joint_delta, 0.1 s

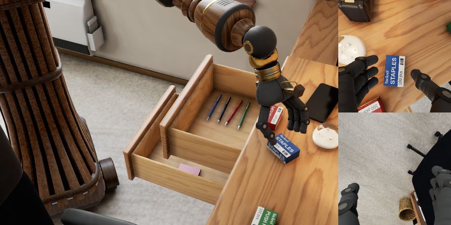R joints 45 21 51 15 -98 -103, 661 -452 825, 0 0 -100, 0 100 0, 126, tips 0 -75 145, 23 74 147, 0 74 147, -23 74 147. L joints 24 40 66 37 -65 88, 648 603 816, 49 11 -87, 23 -97 0, 59, tips 0 39 145, 23 -38 147, 0 -38 147, -23 -38 147. Torso joints 744. Camera 1294 128 1635, -69 20 -69, 33 94 -6

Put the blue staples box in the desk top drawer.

R499500503501499501500 L519479452484527478492t500500499i500501500m500501500r500501500
